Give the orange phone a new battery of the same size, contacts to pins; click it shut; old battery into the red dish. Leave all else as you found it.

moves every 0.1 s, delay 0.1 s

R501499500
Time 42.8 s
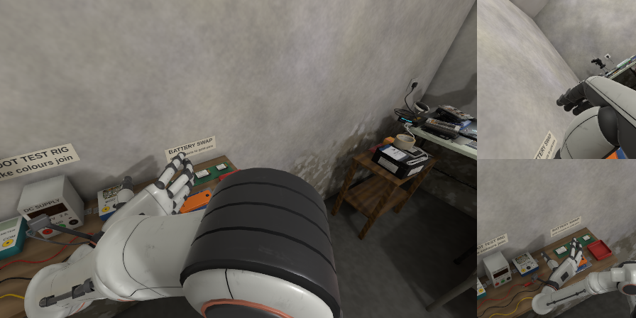C538 R444594357484511598593468519137t521485675i530648677m506649678r482650673l460647646e505541272

Ri499500500m500498500
Ri497500500m500473498r500485502l500497502
Ri494500500m501437479r501441491l502469509
R501500500i493500499m502425446r502417458l509424494
Rm503448440r503433425l510416454
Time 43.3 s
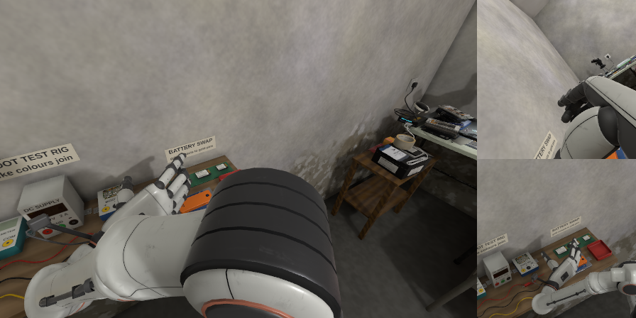C538 R444594357484510598593468519117t521484675i525648677m506597664r483604669l462623654e505541272

Rm502480460r501473439l505452435
Rr501495473l502489451
Rm500499492r501500497l500500484
Ri500501500m500500494r501500495l501500494
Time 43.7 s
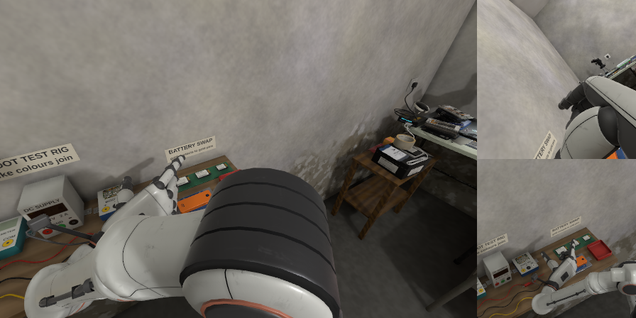C538 R444594357484511598593468519097t521484675i522643678m509562611r485556599l469555589e505541272

R501498503499498498500t500506501i500496500
R500497509497495495500t500511501i500490500m500500498
R499495515494492493500t500514501i500488500
R499494518492490490500t500513500i500489500
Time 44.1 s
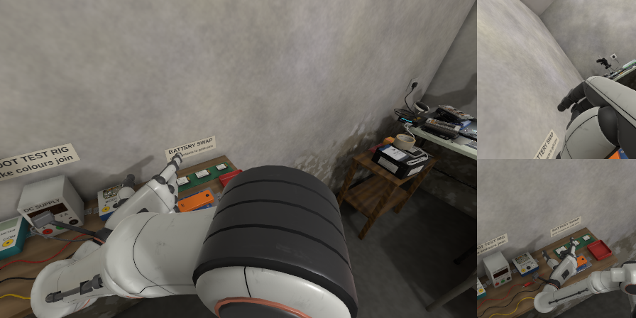C538 R443594359480514597590464524084t522493676i522635678m509562606r486557594l470555585e508540272

R499493519492489489500t500512500i500488500
R499494519492488489500t500512500i500489500
R500495518491488489500t500512500i500489500
R501496516491488488500t500511500i500488494
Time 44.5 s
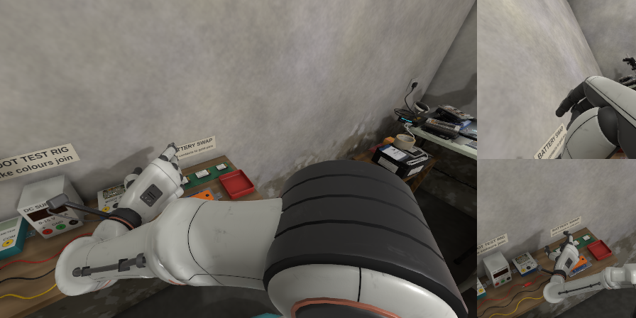C538 R441593368468530590578454543060t522510677i522620678m509562605r486557594l470555585e520537270

R502497513492488488500t500509498i500488488
R504498509492488488500t500509492i501489480
R507499505492489489500t500510484i500497491
R509500502491489489500t500506488i501498492
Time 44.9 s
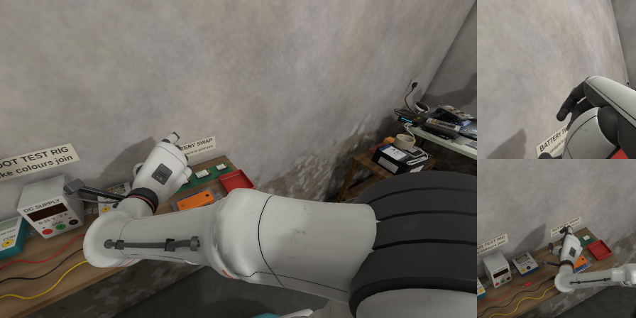C538 R442593372461547579560447561037t522524671i523602661m509562605r486557594l470555585e533536266

R511502499491488488500t500504491
R512502497492488488500t500504497i500498500r500500499l500500499
R512503496492488489500t501512495i501492500m500500497r500501496l500501497
R512504496492488489500t501502497i500499499m500501500r500500499l501500500
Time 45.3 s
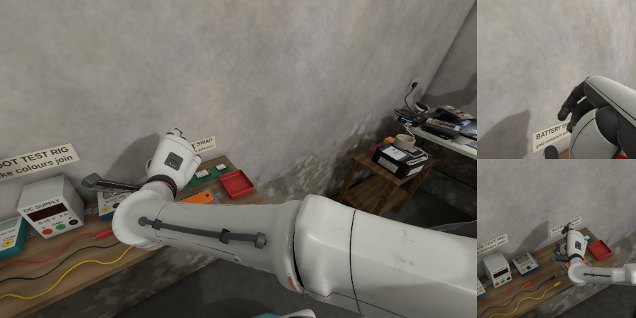C538 R445596372458563565538447576029t522531659i523601659m509562605r486557594l470555584e546538259

R512505496492488489500t500505500i501494496m500500498r500500499l501500499
R512506496492489488500t501495498i500504499m500500502r500500502l500500502
R511507498492489488500l500500501
R510508499492489489500
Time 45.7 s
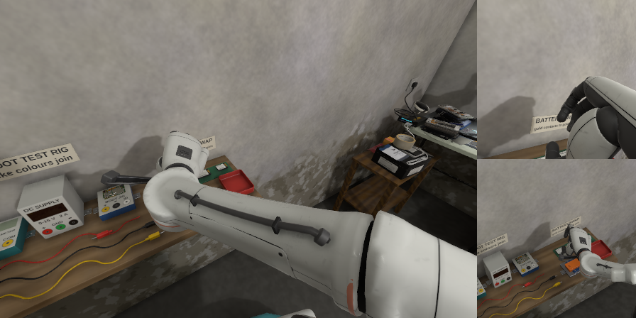C538 R450600369461577550515452587025t523534656i524598656m509562605r486557593l470556584e554541250

R509508500492489489500t500499499
R508508501492489489500
R508509502493490490500
R508510502493490490500
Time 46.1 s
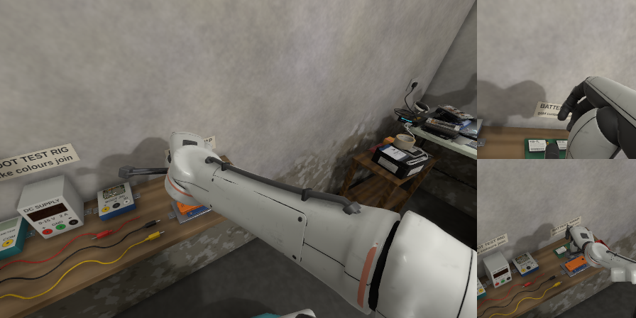C538 R454604369468589533493463593029t524532655i524601656m509562606r486557594l470556585e553542245

R507510502493490490500
R507511502493490490500
R507512502493490489500
R509513499493489489500
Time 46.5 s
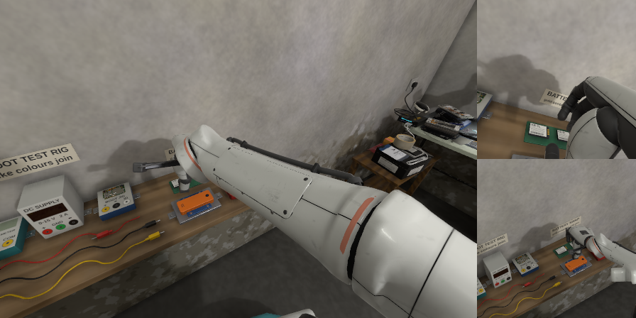C538 R458610369478596519474475593029t524532655i524601656m509562606r486557594l470556585e548540246

R510514494492489489500
R512514490492489489500
R513514488493489489500
R511511489494491492500
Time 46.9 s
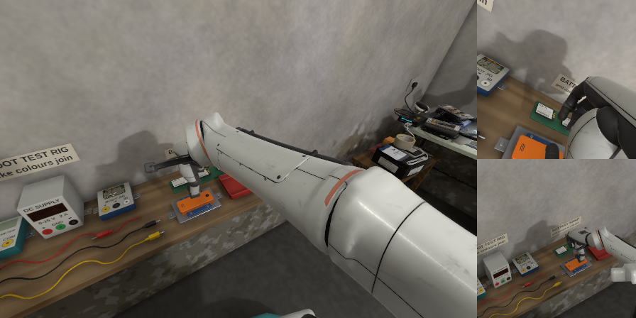C538 R463616365493600506456492590029t524532655i524601656m509562606r486557594l470556585e544539249

R508507491496494494500
R505503495498497497500
R502501498
hold
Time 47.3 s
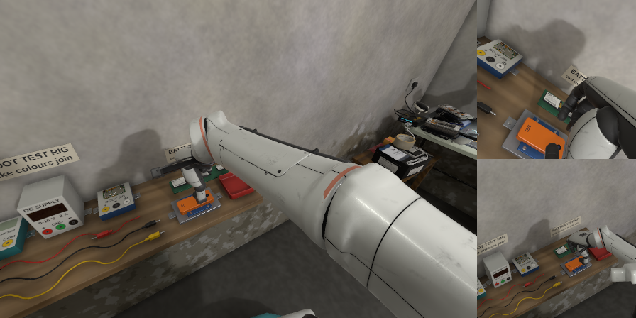C538 R466619361499600500449499586029t524532655i524601656m509562606r486557594l470556585e543539249

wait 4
R501499501
hold
R501500500
hold
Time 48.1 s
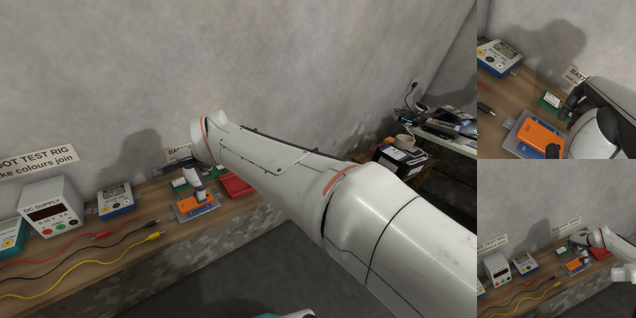C538 R466619362499600500449500586029t524532655i524601656m509562606r486557594l470556585e542539249

hold
R501510502
R501521503
R501528504500499499500
R501528504
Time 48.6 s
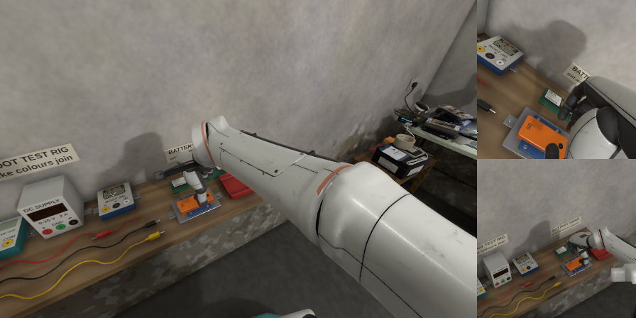C538 R466624362500600500449500586029t524532655i524601656m509562606r486557594l470556585e541538251

R501523503
R501517501
R501513500
R501511500
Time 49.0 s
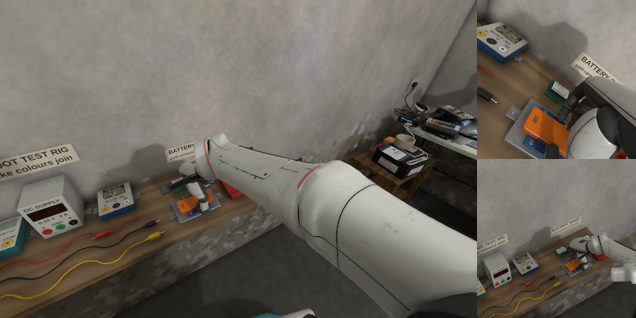C538 R467633364501600500448500585029t524532655i524601656m509562606r486557594l470556585e539538254

R501507500
R501503499
hold
hold
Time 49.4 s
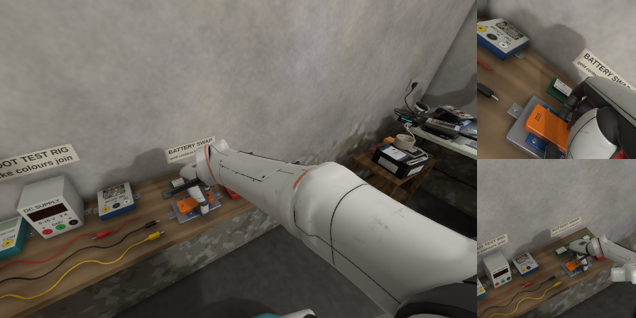C538 R467637364500600501448499586029t523532654i524601656m509562606r486557594l470556585e539537255

R501497499i499500501
R501492499t500505501
R501492500t501508500i500499500
hold
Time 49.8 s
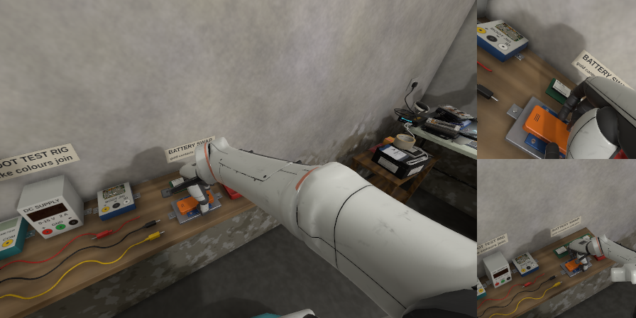C538 R467635364500600501448500586026t524535655i523602657m509562606r486557594l470556585e539538254

R500499500
Rt500501499i501496499m500500499
Rt501509496i502489496m500500496r500500496l500500497
Rt502517493i503482493m500499495l501500496
Rt502520492i503481492m500500495r500500496l501501496
Rt502521492i503480492m500500495r500500496l501501496
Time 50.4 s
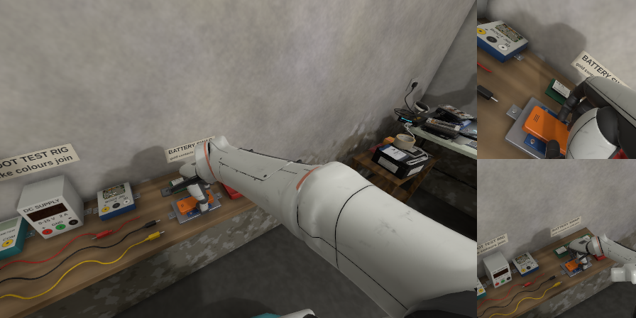C538 R467635364500600500448500585022t524537655i524600656m509562602r486557591l470556582e539538254

R500495500m500500496r500500496
R500491500m500500496r500501496l501501497
R500488500m501500496r500501496l500501497
R501484500m501500496r500501496l500501497
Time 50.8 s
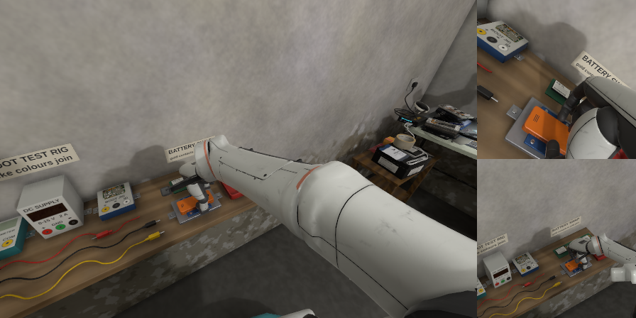C538 R467634363501600500448500585022t524538656i523600657m509562597r486557586l470557578e539538254

R501487500m500500496r499501496l500501497
R501487500499500500500
R501491500m500501497r499502498l500501498
hold
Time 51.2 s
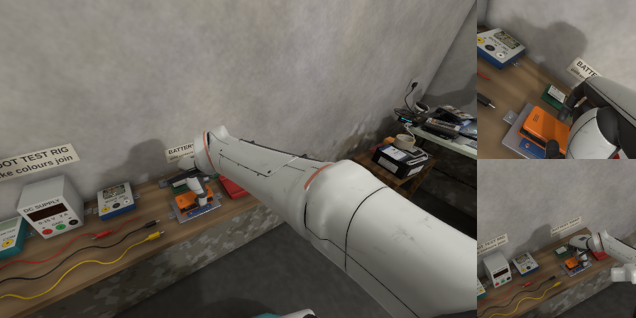C538 R467628364500600500448500586022t525538656i523600657m509562591r486558581l470558574e540538253

Rm500502499r500502499
hold
R498499500t501519492i503481492r500501499
R486496501500499500500t501517493i503484493
R472493502500497500500t500515494i502485494
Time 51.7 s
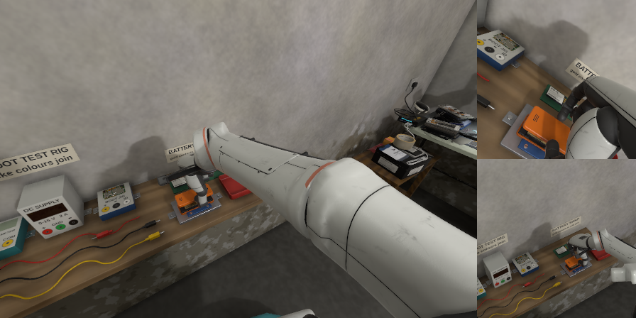C538 R466627364500600500448500585023t525538656i523599657m509564589r486561580l469559572e540538253

R457494503500496501500t500513494i502487494
R449499504499496501500i502488495
R449509505499496501500t500512495
R454519504500496502500t500511496i502489496
